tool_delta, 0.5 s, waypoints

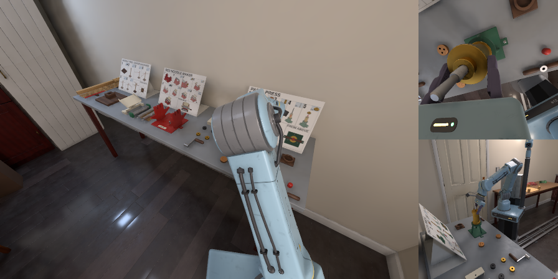R 279 451 546, 31 89 35, 75 -1 -66, 58. Base. Camera 641, 0 65 76, 100 0 0

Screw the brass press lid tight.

R483488491458500580490 B500500500
